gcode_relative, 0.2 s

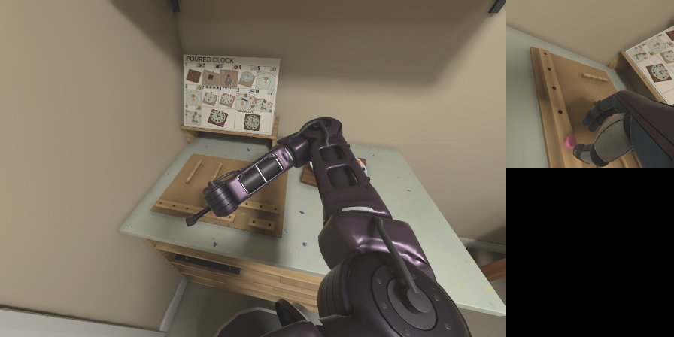R 448 -115 65, 7 -1 -100, 99 -10 7, 25, tips 13 20 105, 20 58 105, 5 58 105, -8 34 55, -18 33 50. Base. Head -34 44. Camera 120 -47 532, 60 -40 -69, -56 -83 0

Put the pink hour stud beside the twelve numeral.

G91 G1 X-0.3 Y1.8 Z-1.2 A0.0 B0.0 C0.0 S24.7
